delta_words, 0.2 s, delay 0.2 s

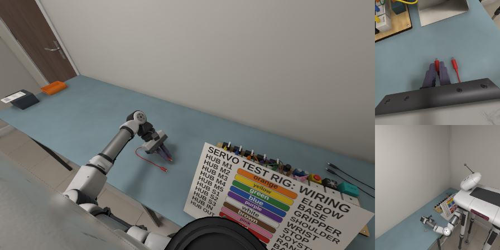R -94 597 381, 55 76 -35, -54 1 -84, 11. Base. Camera 642, 0 71 71, 100 0 0

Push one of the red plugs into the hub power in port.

R right 13 up 69 away 12 tipaway 10 cw 9 tipleft 10 close 11 B500500500
